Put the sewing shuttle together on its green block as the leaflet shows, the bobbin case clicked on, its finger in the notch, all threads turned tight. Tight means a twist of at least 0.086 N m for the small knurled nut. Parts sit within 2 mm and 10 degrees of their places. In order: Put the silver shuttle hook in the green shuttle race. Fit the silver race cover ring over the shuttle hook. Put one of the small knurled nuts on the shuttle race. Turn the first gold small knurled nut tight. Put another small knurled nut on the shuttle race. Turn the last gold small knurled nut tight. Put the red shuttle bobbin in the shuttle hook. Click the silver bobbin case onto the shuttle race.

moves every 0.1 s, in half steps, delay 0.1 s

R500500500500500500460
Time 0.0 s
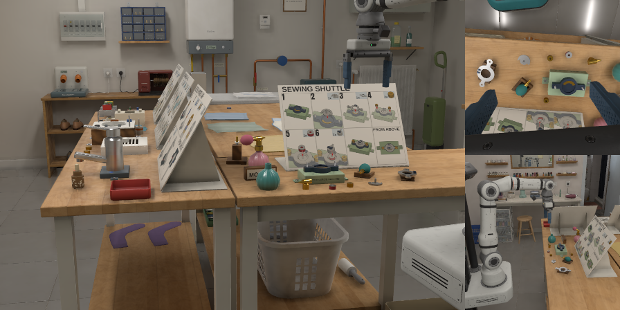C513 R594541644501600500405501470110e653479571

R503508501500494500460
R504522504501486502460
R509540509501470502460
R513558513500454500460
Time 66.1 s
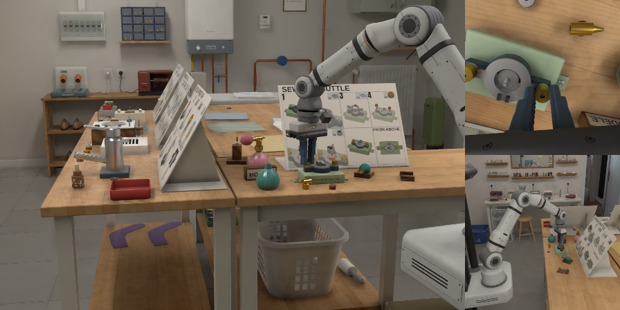C513 R557601664500600500405500468016e616498605

R500498500498622501500
R500498500498622501500
R500498500498622501500
R500498500500622500500
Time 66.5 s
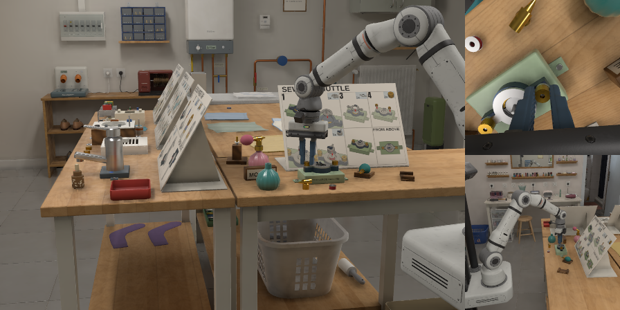C513 R557601664500600500410500544016e616498606

R500498500500622500500
R500498500500622500500
R500498500501620502500
R500498500501620502500
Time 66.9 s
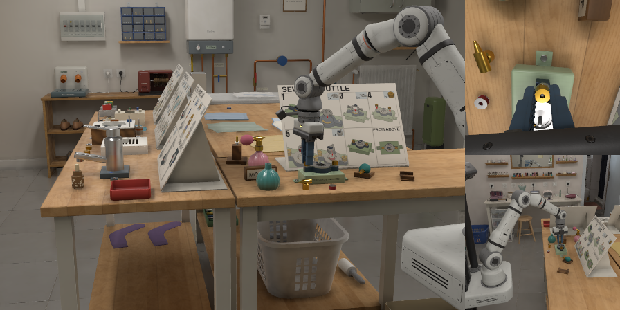C513 R557601664500600500490500599016e616498606

R500498500498614501510
R500498500500572500500
R500498500500526500500
R500498500500504500500
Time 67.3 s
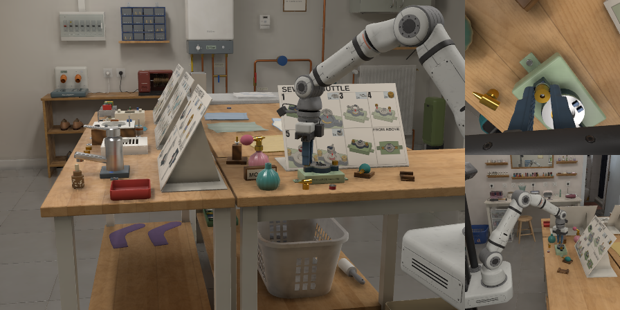C513 R557601664500600500543500590026e616498605

R502500499500492500500
R502500499500450500500
R500500500500406500500
R500500500500384500500
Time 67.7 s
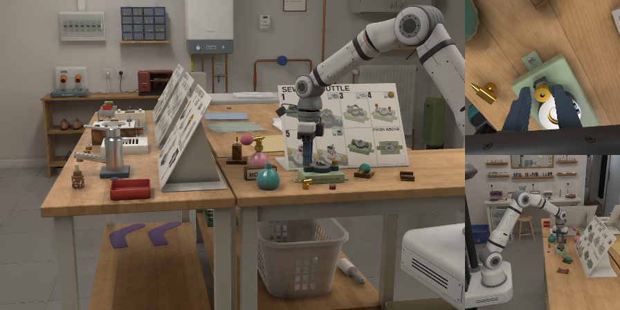C513 R558601664500600500509500600026e616498606

R500500500502378499500
R500498500503378501500
R500500500500378500500
R500500500500378500500
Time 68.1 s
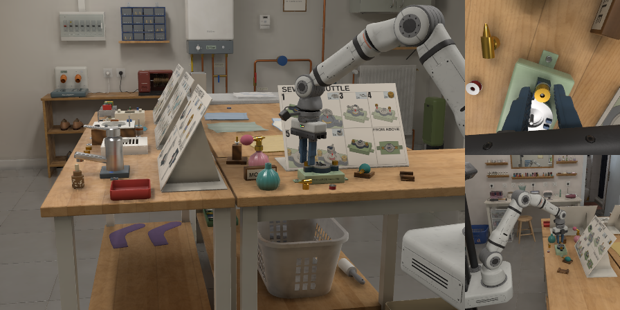C513 R557601664500600500436500577026e616498605

R500500500500378500500
R502498499502378499500
R500500500502378499500
R499500498502380499500
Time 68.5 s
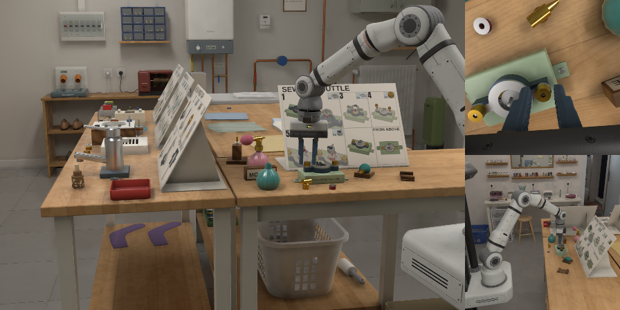C513 R558601664500600500401500487026e616498605

R500500500500380500500
R500498500500378500500
R500500500502378499500
R500500500502378499500
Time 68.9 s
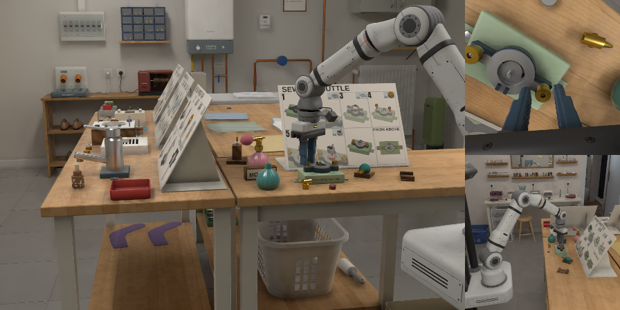C513 R557601664500600500448500414026e616498605

R502500499502378499500
R500500500502380499500
R500498500502380499500
R500498500500378500500
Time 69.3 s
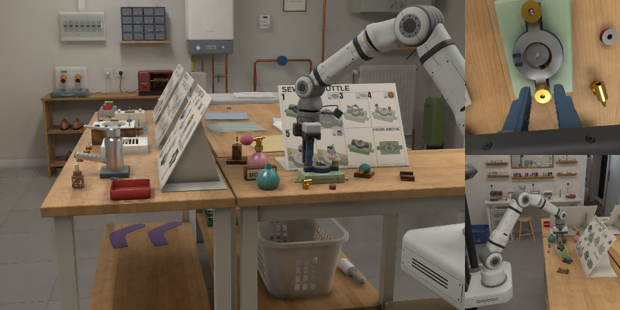C513 R557601664500600500534500406026e616498605

R500500500500378500500
R500500500502378499500
R500500500502386499473
R502500499500428500500
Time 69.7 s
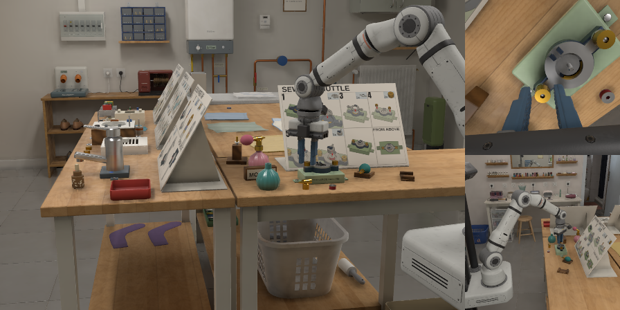C513 R557601664500600500594500467026e616498605

R500500500500474500500
hold
hold
hold
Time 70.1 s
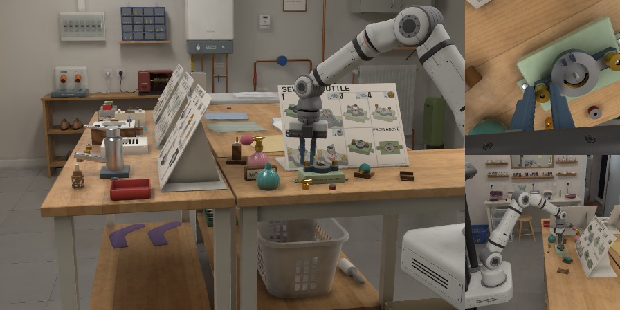C513 R557601664500600500597500478016e616498606

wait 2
R502498499500550500500
R502498499500600500500
R500498500498620501500
R500498500498620501500
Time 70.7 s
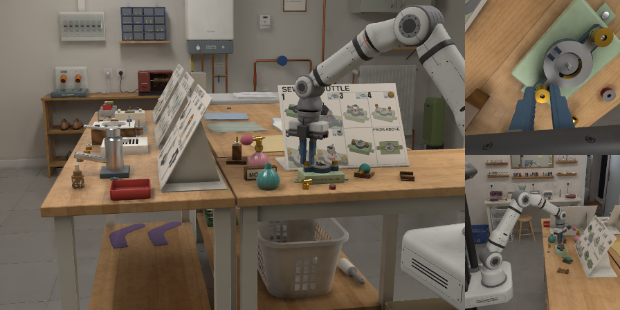C513 R557601664500600500569500428016e616498606

R500498500498620501500
R500498500500622500500
R500498500500622500500
R500498500498622501500
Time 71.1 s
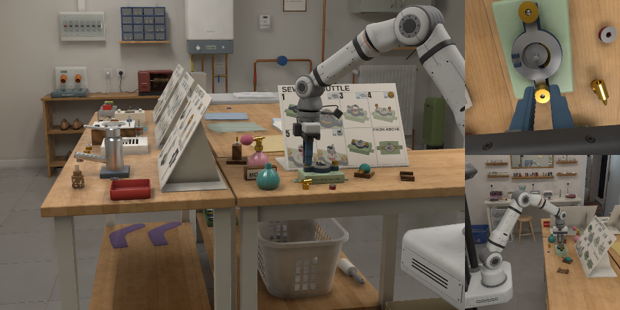C513 R558601664500600500487500401016e616498605

R500498500498622501500
R500498500498622501500
R500498500498620501500
R500498500498620501500
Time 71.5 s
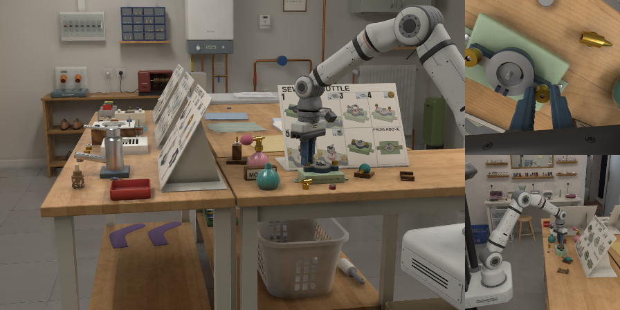C513 R557601664500600500415500448016e616498605

R500498500498622501500
R500498500498622501500
R500498500498622501500
R500498500501622502500
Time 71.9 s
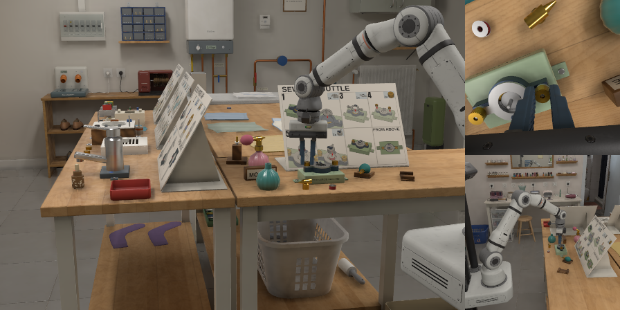C513 R557601664500600499406500534016e616498606

R501498502501622502500
R501498502500622500500
R502498499498622501500
R502498499500622500500
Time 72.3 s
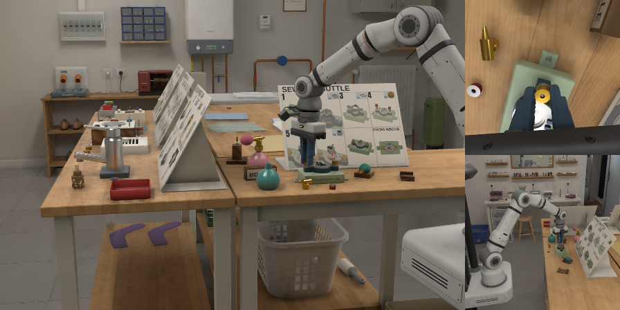C513 R557601664500600500468500595017e616498606

R502498499500622500500
R500498500500614500500
R500498500500574500500
hold
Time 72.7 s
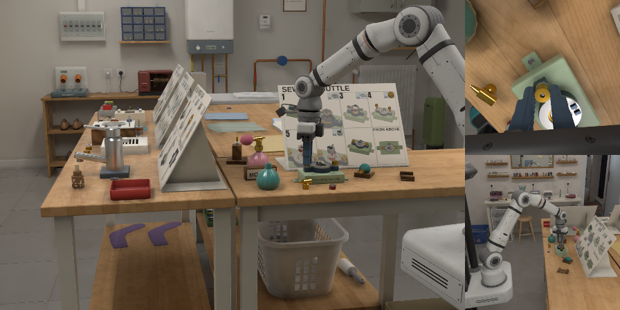C513 R557601664500600500541500591017e616498606

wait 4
R500496500
hold
hold
R500496500501516502500
R500496500501528502500
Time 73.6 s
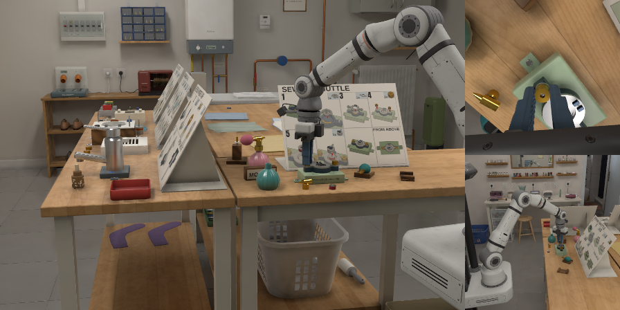C513 R557601664500600500543500590017e616498605

R502496499500522500500
hold
hold
hold
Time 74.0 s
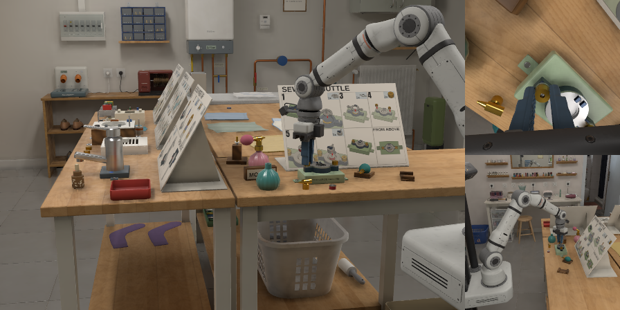C513 R557601664500600500554500584016e616498605

hold
hold
R502494499
hold
hold
R502494499500500500510
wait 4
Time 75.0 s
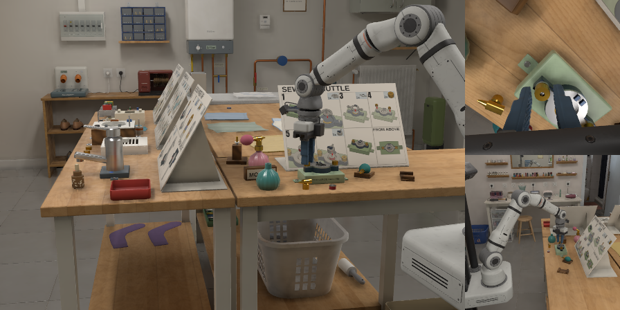C513 R558600664500600500554500584026e616498605

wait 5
R500502500
R500504500
hold
hold
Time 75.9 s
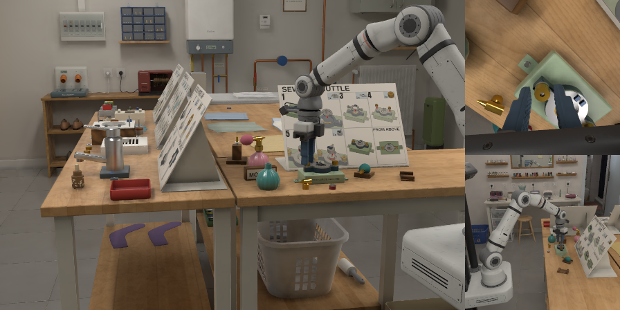C513 R558601664500600500554500584026e616498605

hold
R500482500500496500500
R503466496500490500507
R513458482500466500500
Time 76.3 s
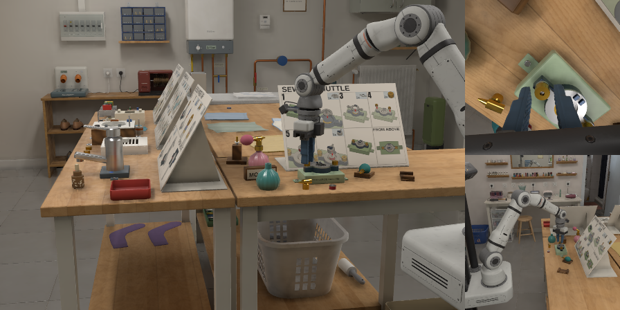C513 R558598664500600500551500586026e617497604

R526462467500440500500
R533474454500426500500
R538486447500420500500
R538500447500418500500
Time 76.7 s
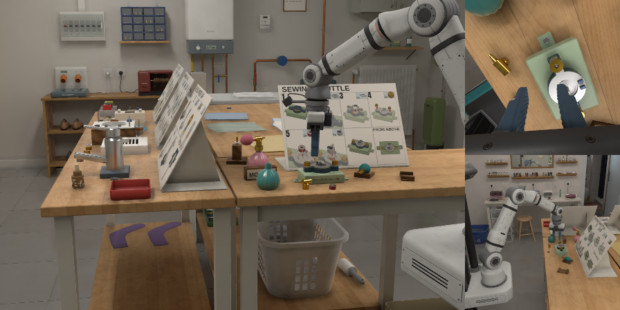C513 R564592655500600500503500600033e624490597

R539508449500416500500
R535522453502416499500
R531536460501418497500
R521550471499424498500
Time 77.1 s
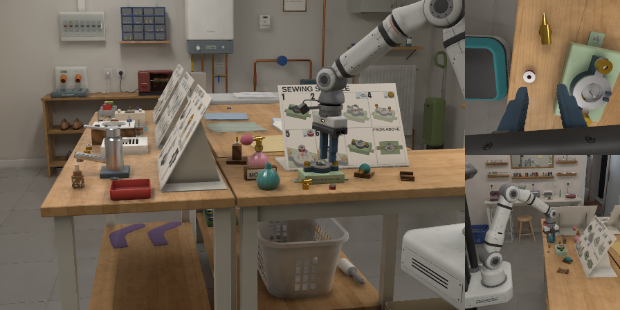C513 R572596645500600501445500584033e629487591

R512554483500432500500
R507542492500450500500
R503526496500468500500
R502514499500484500500
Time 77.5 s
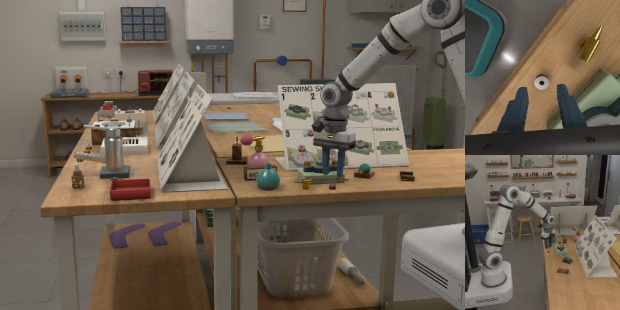C513 R573605643500600500419500558033e628488592

R500506500
hold
R500500500
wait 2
R500512500
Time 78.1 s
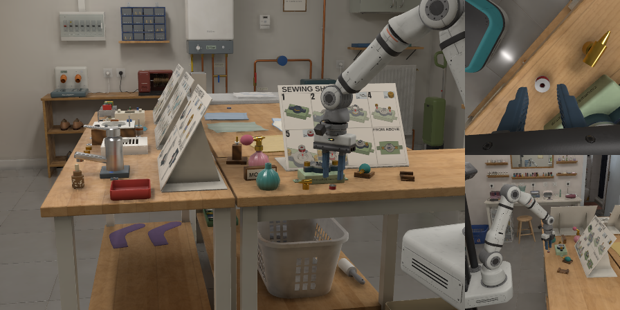C513 R573606643500600500416500555033e627488593

R500526500
R500532500
R500526500
R502514499
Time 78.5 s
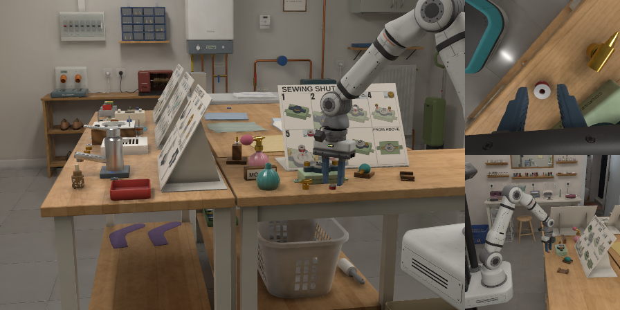C513 R573612643500600500416500555033e624490595

hold
R500500500
R500500500500500500466
R500500500
hold
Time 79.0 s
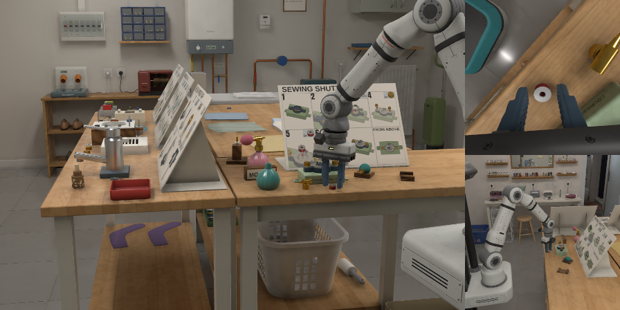C513 R573612643500600500416500555032e624490595

hold
hold
hold
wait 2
R500482500500496500500
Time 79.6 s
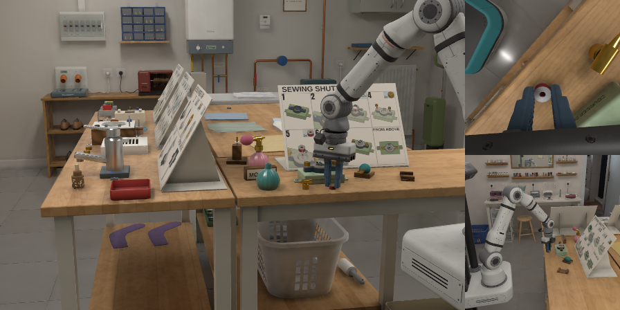C513 R574612643500600500416500555019e624490595

R501460502500488500500
R499434507500472500500
R496420520500456500500
R488422551500442500500
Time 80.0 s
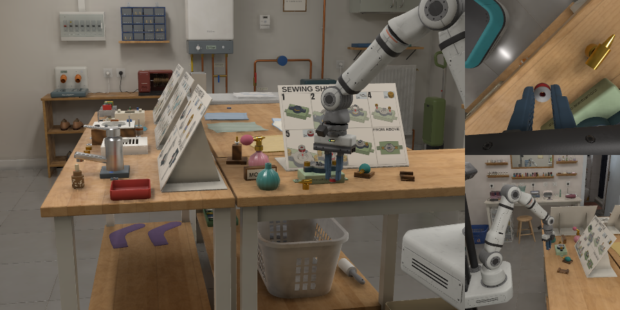C513 R573602644500600500409499542019e629487592

R481438579499432498500
R479472591501438497500
R481500583502450499500
R488516555503464501500
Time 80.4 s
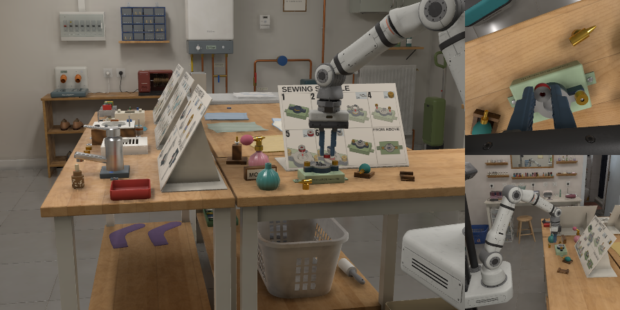C513 R570592660500600500400500498019e625491600

R492520529500478500500
R496514511
R500506504500498500500
hold
